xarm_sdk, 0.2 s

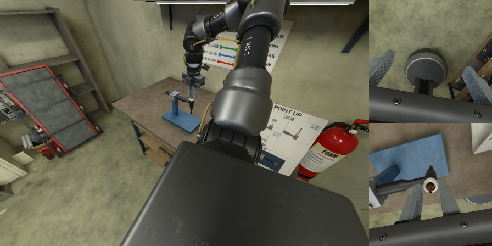R 298 -663 1069, 1 -1 -100, -96 27 -1, 26. L 627 86 1104, 0 0 -100, 0 -100 0, 110. Base. Head -66 43. Camera 84 -76 1444, 30 -67 -68, -91 -41 0
right.set_servo_cartesian([298.2, -663.1, 1069.1, -179.5, -0.5, -105.6])
right.set_gripper_position(201)
left.set_servo_cartesian([627.1, 85.9, 1103.6, 180.0, 0.0, 0.0])
left.set_gripper_position(850)
base.move(0.0, 0.0, 0.0)
head.move(-65.9, 43.1)

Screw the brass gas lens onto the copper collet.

right.set_servo_cartesian([286.2, -685.2, 1073.8, -179.5, -0.5, -104.6])
left.set_servo_cartesian([627.0, 85.6, 1103.7, 180.0, -0.1, 0.0])
head.move(-65.8, 43.0)
